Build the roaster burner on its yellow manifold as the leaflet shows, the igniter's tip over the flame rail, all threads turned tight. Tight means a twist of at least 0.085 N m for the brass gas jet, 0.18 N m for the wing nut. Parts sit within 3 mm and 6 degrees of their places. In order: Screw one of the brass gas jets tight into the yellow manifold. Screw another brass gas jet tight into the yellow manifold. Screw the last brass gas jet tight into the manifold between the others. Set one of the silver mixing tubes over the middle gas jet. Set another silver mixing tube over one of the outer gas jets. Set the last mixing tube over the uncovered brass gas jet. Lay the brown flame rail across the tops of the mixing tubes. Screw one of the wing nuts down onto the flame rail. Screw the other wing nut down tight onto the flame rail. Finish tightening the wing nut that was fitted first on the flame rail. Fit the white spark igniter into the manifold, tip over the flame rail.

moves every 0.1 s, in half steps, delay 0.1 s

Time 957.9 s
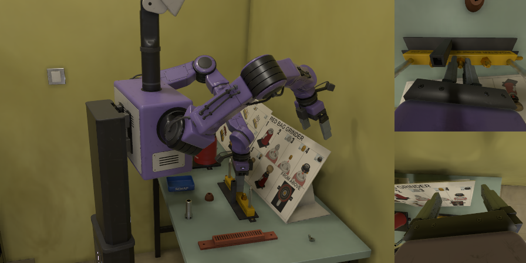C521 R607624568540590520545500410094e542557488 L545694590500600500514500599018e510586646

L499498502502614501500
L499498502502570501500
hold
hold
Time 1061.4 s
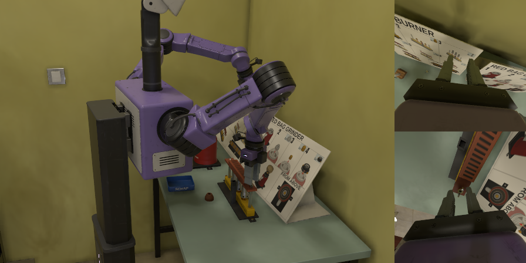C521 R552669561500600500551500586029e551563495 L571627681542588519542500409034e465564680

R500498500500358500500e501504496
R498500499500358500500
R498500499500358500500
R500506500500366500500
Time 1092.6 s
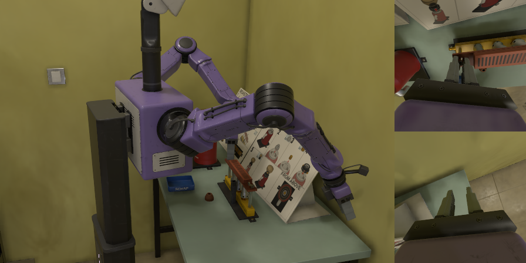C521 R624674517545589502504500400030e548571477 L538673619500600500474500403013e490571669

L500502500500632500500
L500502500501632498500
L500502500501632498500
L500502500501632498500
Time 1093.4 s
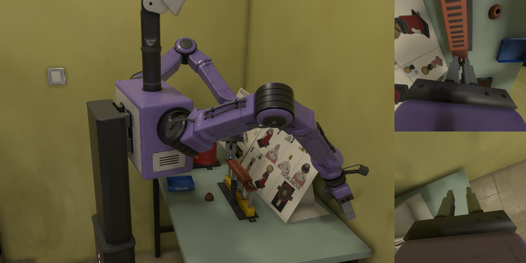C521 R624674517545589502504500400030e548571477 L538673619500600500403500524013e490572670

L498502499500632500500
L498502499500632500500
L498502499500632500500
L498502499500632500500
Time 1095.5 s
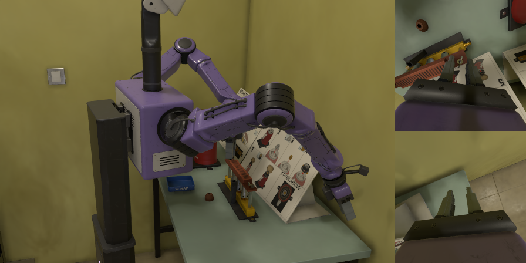C521 R624674517545590502504500400030e548571477 L538670619500600500530500595029e488572671

L500498500500362500500e500490493
L500500500500358500500
L500500500500358500500
L500500500500358500500
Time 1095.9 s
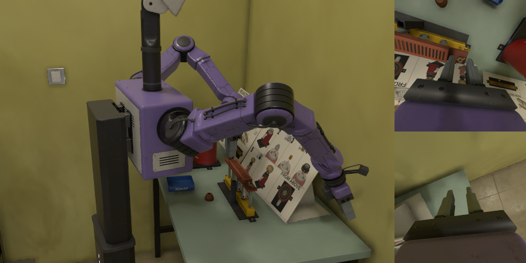C521 R624674517545590502504500400030e548571477 L537669619500600500448500585029e488570670

L500500500500358500500
L500500500500358500500e499492494
L500500500500358500500
L500500500500358500500
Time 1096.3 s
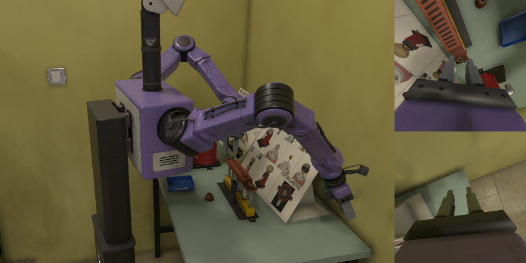C521 R624674517545589502504500400030e548571477 L537669619500600500402500518029e488569669

L500500500500358500500
L500500500500358500500e499490494
L499500502500358500500
L499500502500358500500
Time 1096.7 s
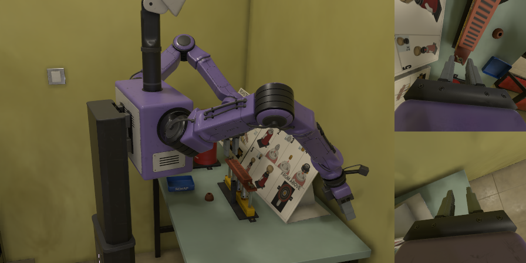C521 R624674517545589502504500400030e548571477 L538669619499600500420499439029e488568668

L500500500501358498500
L498500499500358500500e500488490
L498500499500358500500
L500500500500358500500
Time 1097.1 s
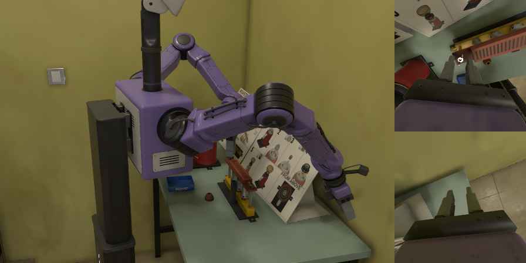C521 R624674517545589502504500400030e548571477 L537669619500600500492500400029e488566667

L500498500500358500500
L500498500500356500500
L500500500500356500500e500484483
Re499496504 L500500500500358500500
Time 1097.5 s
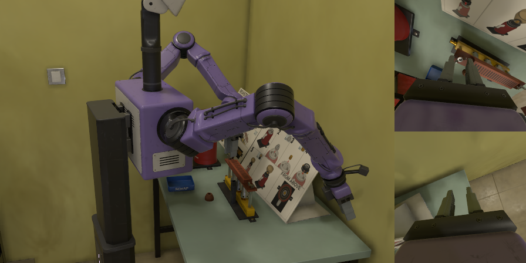C521 R624674517545590502504500400030e548571477 L537669619500600500569500427029e488565665

L500500500500358500500
L500498500500358500500
L500500500500358500500
L499510502500374500500
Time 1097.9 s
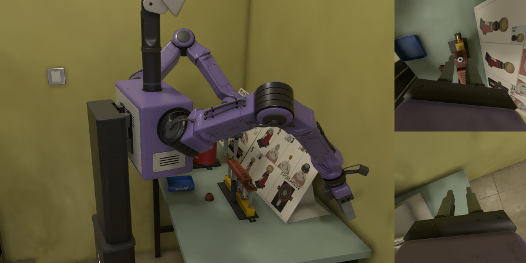C521 R624674517545589502504500400030e548571477 L537669619500600500600500502029e488562662

L500526500500404500500
L500532500500440500500e518504484
L500524500500470500500e513504487
Le504500493
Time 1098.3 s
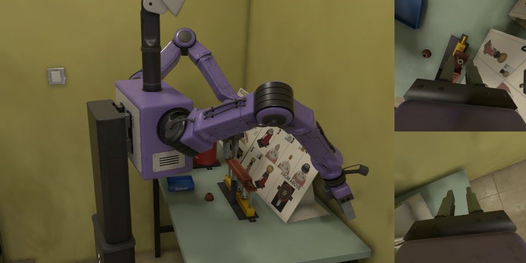C521 R624674517545589502504500400030e548571477 L538673619500600500584500554029e491562659

hold
hold
hold
hold
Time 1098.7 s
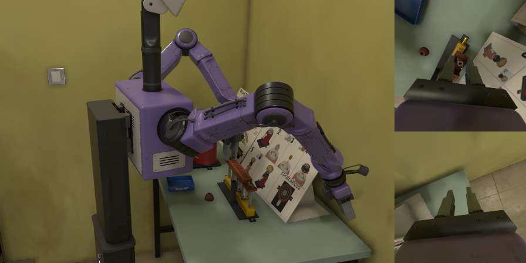C521 R624674517545589502504500400030e548571477 L537673619500600500583500556029e491562659

L500500500500500500471
hold
hold
hold
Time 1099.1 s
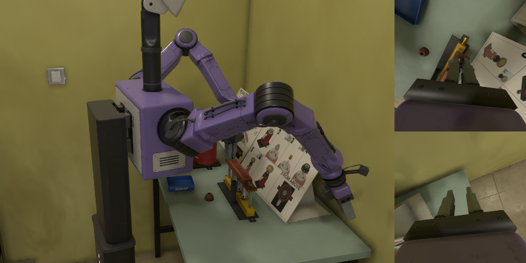C521 R624674517545589502504500400030e548571477 L537674619500600500583500556012e490562659

L500500500500526500500
L500500500500568500500
L500500500500610500500
L498500499500632500500
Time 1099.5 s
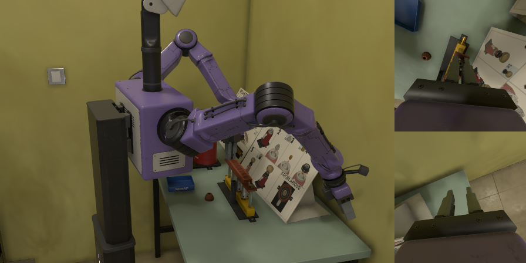C521 R624674517545590502504500400030e548571477 L538674619500600500596500528012e490563661

L498500499500638500500e500514517
L498500499500638500500
L498500499500638500500
L498500499500638500500
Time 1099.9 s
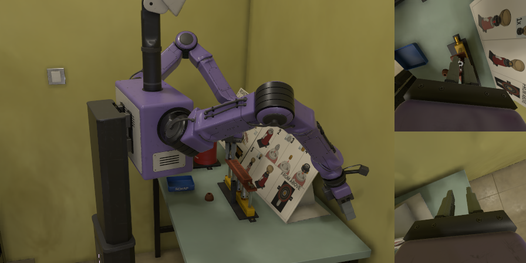C521 R624674517545590502504500400030e548571477 L538674619500600500586500450012e490566664

L498500499500640500500
L498500499500640500500e499508509
L498500499500640500500
L498500499500640500500
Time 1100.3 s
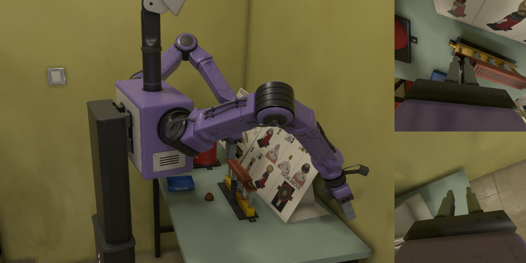C521 R624674517545590502504500400030e548571477 L538674619500600500522500403012e490567666

L497500501500638500500
L497500501500638500500
L497500501500638500500e498504506
L497500501500640500500
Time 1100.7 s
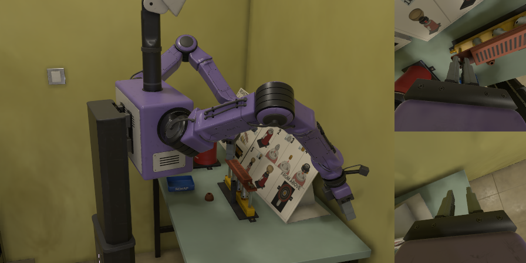C521 R624674517545590502504500400030e548571477 L538674619500600500444500417012e490569667

L497500501500640500500
L497500501500640500500
L499500502500640500500
L499498502500640500500
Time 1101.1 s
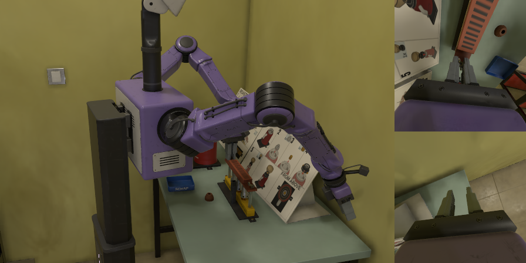C521 R624674517545590502504500400030e548571477 L538674618500600500401500484012e490570668

L499498502500638500500e499502502
L499498502500638500500
L499498502500638500500
L499498502500640500500
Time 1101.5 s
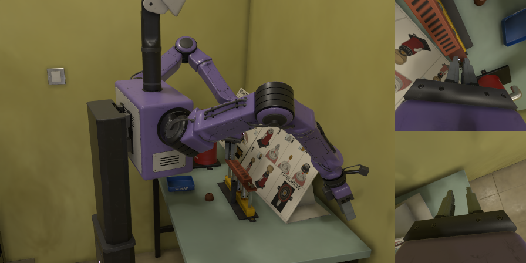C521 R624674517545590502504500400030e548571477 L537674618500600500415500553012e490571669

L499498502500640500500
L500498500500640500500e499500502
L500498500500640500500
L500498500500638500500
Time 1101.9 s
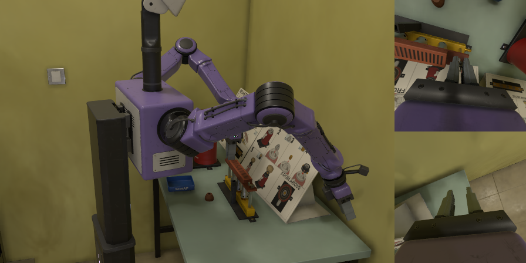C521 R624674517545590502504500400030e548571477 L537674619500600500491500600012e490572670

L500498500500614500500
L500498500500572500500
hold
hold
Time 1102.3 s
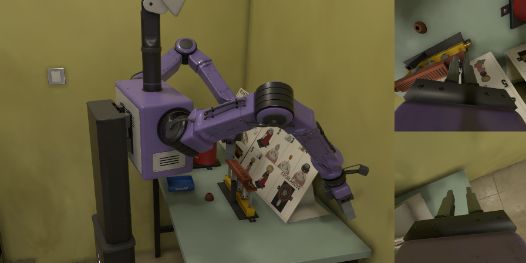C521 R624674517545590502504500400030e548571477 L537674619500600500540500592012e490572670

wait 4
L500496500
hold
hold
L500496500500500500517
hold
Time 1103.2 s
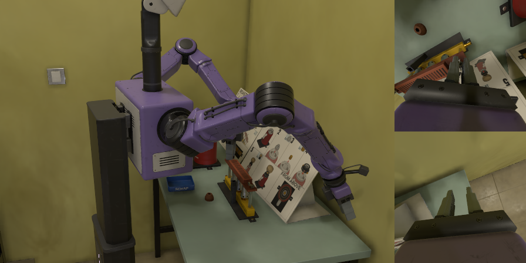C521 R624674517545590502504500400030e548571477 L538674619500600500541500591026e490572670

L498498499
hold
L498492499500490500500
L500474500500476500500
L500466500500446500500
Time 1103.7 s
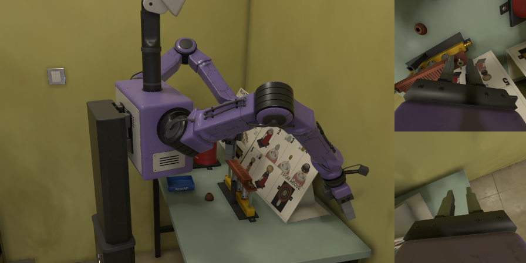C521 R624674517545590502504500400030e548571477 L537673618500600500539500592029e489572670

L500474500500408500500e491480496
L498490499500378500500
L500498500500362500500
L500500500500360500500
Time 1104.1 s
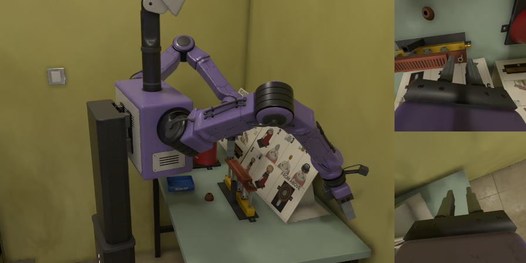C521 R624674517545589502504500400030e548571477 L537669618500600500486500599029e488569670

L500500500500358500500
L499500502500358500500e498492492
L499500502500358500500
L500500500500358500500
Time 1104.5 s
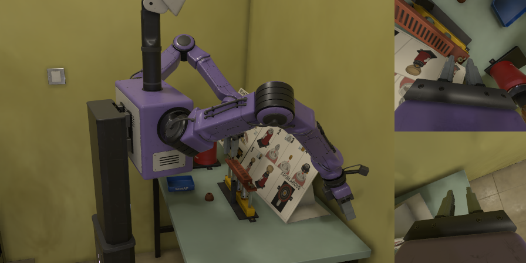C521 R624674517545589502504500400030e548571477 L537669618500600500418500557029e488568668

L500500500500358500500
L500500500498358499500e501490491
L500500500498358499500
L500498500500358500500
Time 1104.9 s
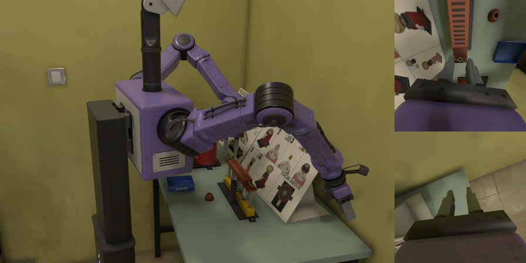C521 R624674517545590502504500400030e548571477 L537669619500600500401500487029e488567668

L500500500500358500500
L500500500500358500500e500486486
L500500500500358500500
L500500500500358500500
